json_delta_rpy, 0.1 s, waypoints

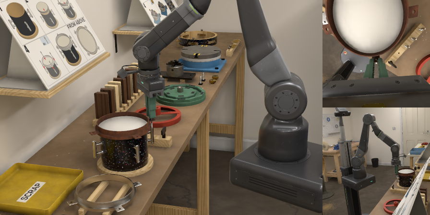R 449 145 995, 0 0 -100, 89 -46 0, 10. Base. Camera -594 1350 1618, 60 -72 -36, -78 -63 -3

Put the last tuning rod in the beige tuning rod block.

{"arm": {"position": {"x": -0.4, "y": -0.2, "z": -0.6}, "rotation": {"roll": 0.0, "pitch": 0.1, "yaw": -15.3}}, "base": {"forward": 0.3, "left": -0.7, "turn_left": 0.0}}
